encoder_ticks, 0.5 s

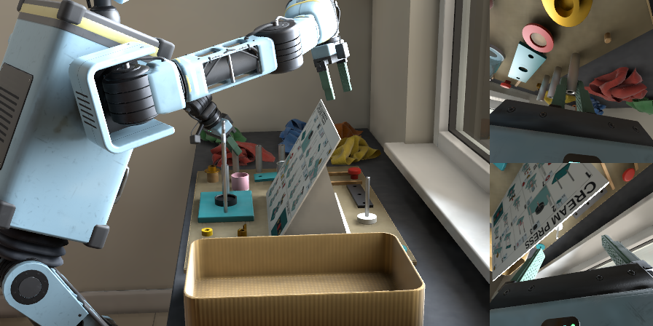R joints 126 7 -87 49 81 -102 98, 659 -128 318, 13 -22 -97, 86 52 0, 110. L joints 116 51 -117 105 -137 49 -101, 594 286 85, 59 0 -81, -1 100 0, 18. Torso joints 418. Base. Camera -455 -1525 654, 49 82 -28, 85 -52 -3
3483,2131,1053,2607,2966,885,3169,110,3371,2630,714,3243,491,2611,895,18,418,0,0,2048

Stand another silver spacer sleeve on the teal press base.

3490,2131,1055,2607,2966,881,3168,110,3461,2642,707,3303,563,2648,860,8,415,0,0,2048
